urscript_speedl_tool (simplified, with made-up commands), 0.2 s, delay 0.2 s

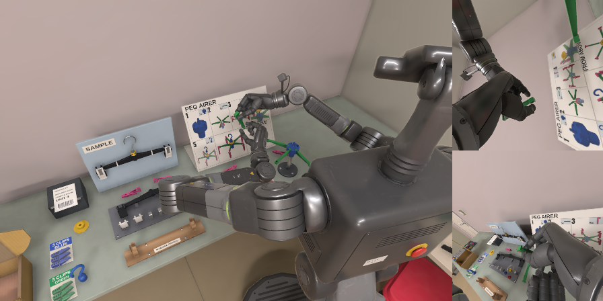R 52 583 813, -71 47 -52, -59 1 81, 0, tips 14 39 123, 17 51 125, 7 45 63, -10 43 56, -22 42 51. L 83 651 825, -65 2 76, -67 46 -58, 10, tips 15 -30 124, 15 -65 126, 7 -43 70, -10 -41 62, -22 -39 56. Base. Camera 1709, 1 68 73, 100 -1 0

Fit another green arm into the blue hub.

right: speedl(in_tool([0.000, 0.000, 0.000, 0.00, 0.00, 0.00]), a=5)
right: rq_move(255)
right: set_thumb([0.000, 0.000, 0.000])
right: set_index([0.000, 0.000, 0.000])
right: set_middle([0.000, 0.000, 0.000])
right: set_ring([0.000, 0.000, 0.000])
right: set_little([0.000, 0.000, 0.000])
left: speedl(in_tool([-0.004, -0.001, -0.013, 0.00, 0.00, 0.00]), a=5)
left: rq_move(227)
left: set_thumb([0.000, 0.000, 0.000])
left: set_index([0.000, 0.000, 0.000])
left: set_middle([-0.002, 0.001, 0.005])
left: set_ring([0.000, 0.001, 0.006])
left: set_little([0.004, 0.000, 0.007])
set_base([0.000, 0.000, 0.00])
